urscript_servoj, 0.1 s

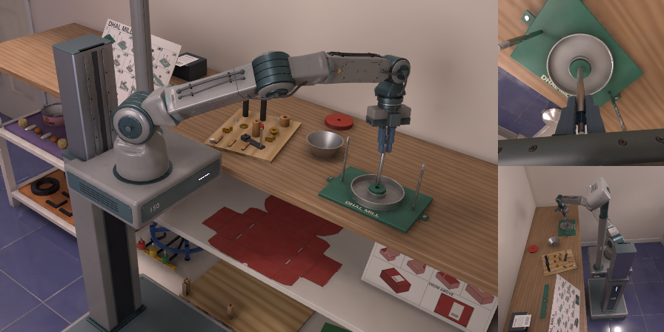R joints -24 62 52 53 -55 84 -75, 577 441 171, 13 -12 -98, 65 76 0, 11. Torso joints 591. Base. Camera 1051 -856 929, -50 68 -53, 79 61 4
servoj([-0.4147, 1.0868, 0.9111, 0.9209, -0.9603, 1.4692, -1.3013])
rq_move(229)
set_torso([0.591])
set_base([0.000, 0.000, 0.0000])

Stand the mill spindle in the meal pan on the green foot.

servoj([-0.4070, 1.0884, 0.9109, 0.9265, -0.9631, 1.4618, -1.3143])
rq_move(255)
set_base([0.000, 0.000, -0.0001])
